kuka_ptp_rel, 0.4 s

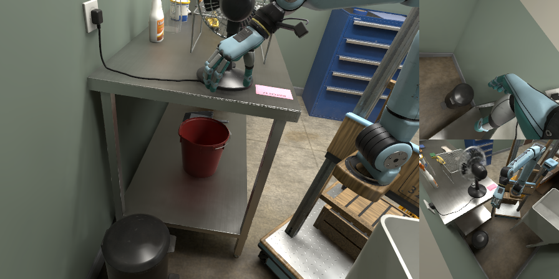R joints 33 0 -8 103 20 43 -41, 691 -361 1013, -2 -8 -100, 98 -21 0, 88, tips 15 -4 125, 21 98 126, 4 101 125, -12 99 122, -27 96 107. Torso joints 386. Camera 1166 86 1300, -56 -58 -59, -77 63 12

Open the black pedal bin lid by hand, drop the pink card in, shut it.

PTP_REL {A1 -4.02, A2 5.29, A3 0.78, A4 12.54, A5 -5.62, A6 -24.48, A7 12.32}
GRIP(77.9)
SET_thumb({thumb_x 0.0, thumb_y 4.6, thumb_z 0.0})
SET_index({index_x 0.0, index_y -5.0, index_z -0.2})
SET_middle({middle_x 0.0, middle_y -6.2, middle_z 0.5})
SET_ring({ring_x 0.0, ring_y -3.6, ring_z 0.0})
SET_little({little_x -0.4, little_y -2.8, little_z 1.7})
